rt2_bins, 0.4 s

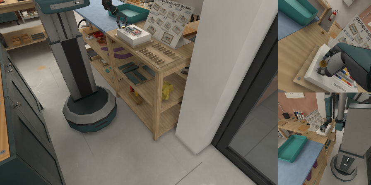R 91 452 941, 0 0 -100, 10 99 0, 22, tips 15 21 124, 15 73 125, 6 43 70. Base. Camera 1341 -216 1486, -61 39 -68, 57 82 -3

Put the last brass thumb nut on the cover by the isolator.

0 129 128 131 128 128 128 193 128 128 128 128 128 128 128 128 130 128 128 128
